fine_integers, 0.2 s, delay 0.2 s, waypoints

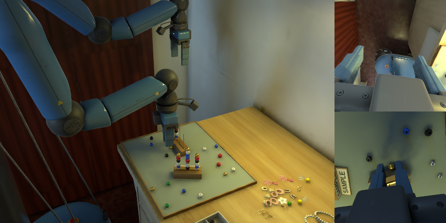R 458 -124 47, 0 0 -100, 13 99 0, 20. L 645 204 197, 0 0 -100, 0 -100 0, 94. Base. Camera 141 -957 695, 30 80 -51, 93 -37 -3
45825,-12376,4728,2109,31330,-7,2025,64509,20380,19661,-31416,-5,8,9400,0,0,0

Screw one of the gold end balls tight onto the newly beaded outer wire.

45639,-12302,2928,2021,31339,-13,2025,64546,20383,19634,-31416,-5,5,9400,12,6,-1
